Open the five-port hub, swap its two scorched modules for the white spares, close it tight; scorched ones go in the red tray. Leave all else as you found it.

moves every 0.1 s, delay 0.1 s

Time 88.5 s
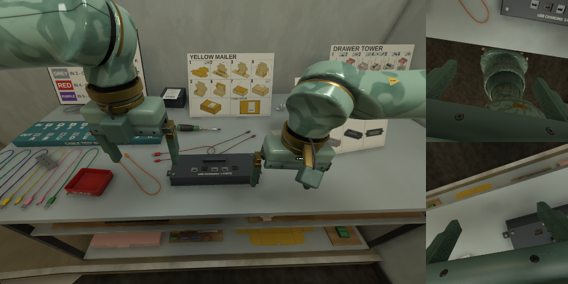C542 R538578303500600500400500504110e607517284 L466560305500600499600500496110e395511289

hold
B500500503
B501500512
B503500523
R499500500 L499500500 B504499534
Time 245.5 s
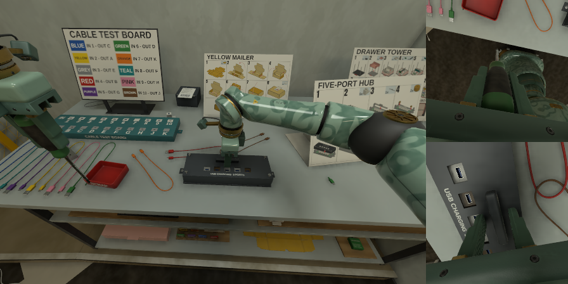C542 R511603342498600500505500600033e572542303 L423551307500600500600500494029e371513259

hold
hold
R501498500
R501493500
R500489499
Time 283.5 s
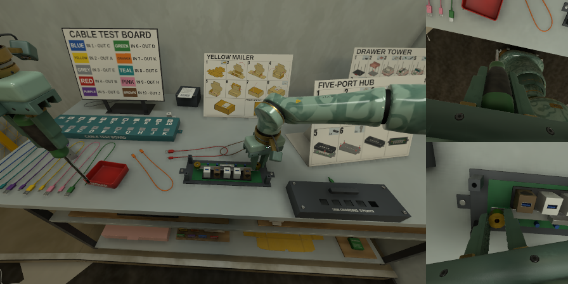C542 R537606339499600500404499473021e591527297 L423550307500600500600500494029e371513259

R504466499500503500500
R521467497500514499500
R539478495500527499500
R550489495500533500500
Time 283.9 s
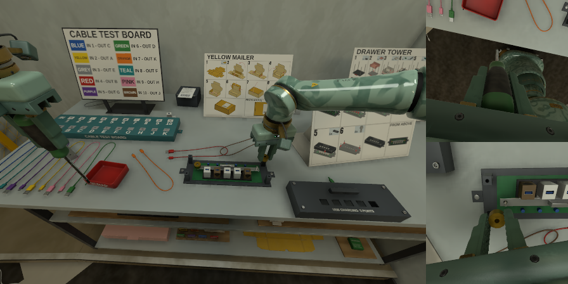C542 R544594339500600501401500489021e595521294 L424550307500600500600500494029e371513260

R553498495500534500500
R551508495500534500500
R545517495499531500500
R527525496500519500500
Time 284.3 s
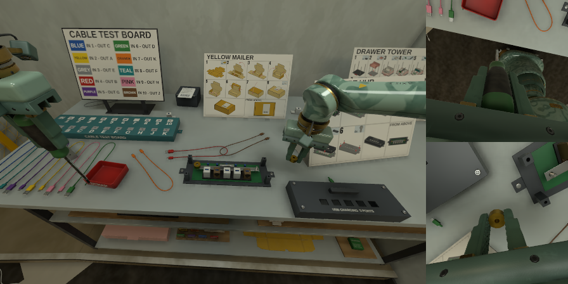C542 R566596337499600500408499540021e610521284 L423550307500600500600500494029e371513260

R509530498
R500531500500500499500
R499530500
R499521499
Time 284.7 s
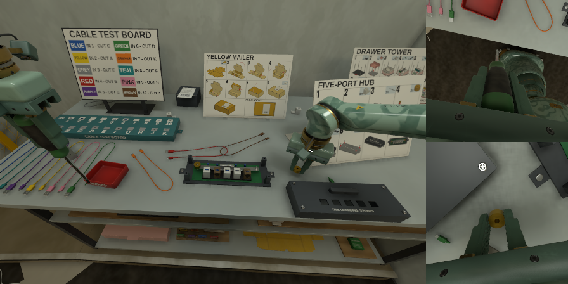C542 R570609336500600500413500549021e613528283 L423550307500600500600500494029e371513259

R500512499
R500505499
hold
hold
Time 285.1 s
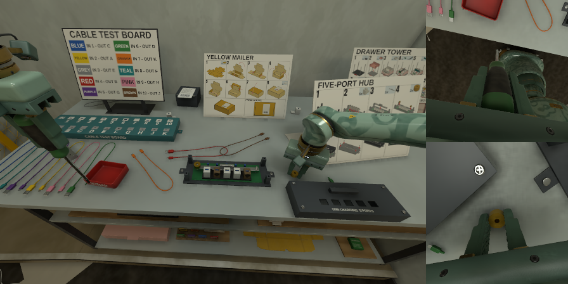C542 R570613336500600500413500549021e612531284 L424550307500600500600500494029e371513260

R500502500500500500513
hold
hold
hold
R500496499
